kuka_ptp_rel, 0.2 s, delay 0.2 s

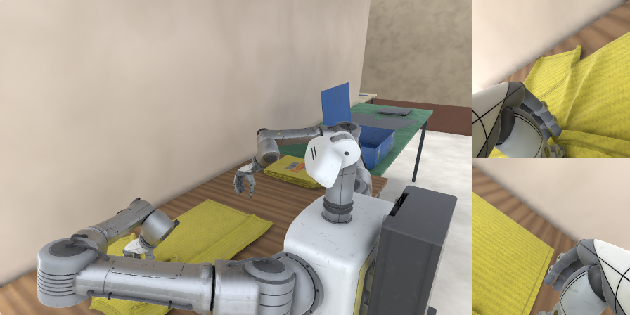R joints 79 87 -67 118 -106 67 -124, 559 -290 124, 0 0 -100, 100 0 0, 38, tips 14 24 134, 25 77 135, 6 78 135, -11 78 131. L joints 86 62 -85 109 -122 73 -92, 622 194 19, 0 0 -100, -97 -26 0, 11, tips 16 -35 134, 25 -62 135, 6 -62 135, -11 -65 131. Torso joints 567. Base. Camera -167 623 741, 60 -71 -36, -77 -64 -2

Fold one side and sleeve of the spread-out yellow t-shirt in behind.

R: GRIP(38.0)
L: PTP_REL {A1 -0.02, A2 0.05, A3 0.01, A4 0.60, A5 -0.15, A6 0.29, A7 0.49}
L: GRIP(0.0)
L: SET_thumb({thumb_x 0.8, thumb_y -2.8, thumb_z 0.3})
L: SET_index({index_x 0.1, index_y 3.8, index_z -0.1})
L: SET_middle({middle_x 0.0, middle_y 3.9, middle_z -0.1})
L: SET_ring({ring_x 0.0, ring_y 3.1, ring_z 0.1})
